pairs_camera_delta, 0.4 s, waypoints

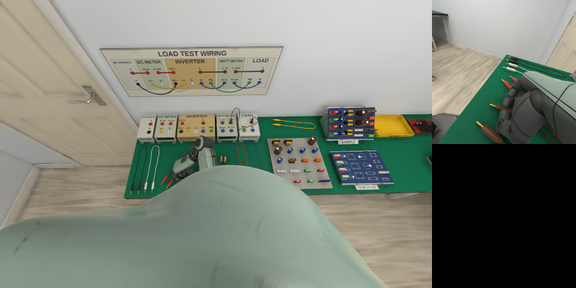R -166 199 907, 4 79 61, -100 4 1, 0, tips 22 44 127, 25 67 129, 8 53 82, -14 49 73. Base. Head 15 61. Camera 889, 0 -48 -88

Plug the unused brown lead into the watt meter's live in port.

position x=+0 y=-3 z=-4 rotation rx=+1.0 ry=+0.7 rz=+0.2 grip=+1 thumb thumb_x=+3 thumb_y=+19 thumb_z=-11 index index_x=+4 index_y=-18 index_z=-12 middle middle_x=+0 middle_y=+1 middle_z=-6 ring ring_x=+0 ring_y=+2 ring_z=-5 | base forward=+0 left=+0 turn_left=+0.0 | head pan=+0.1 tilt=+0.0
